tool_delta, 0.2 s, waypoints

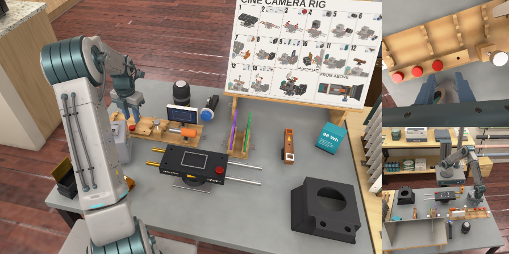R -237 701 756, 0 100 -1, 90 -1 -43, 33. Base. Camera 795, -2 71 71, 100 2 0

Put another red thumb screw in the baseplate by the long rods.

R504485522501500480500 B500500500
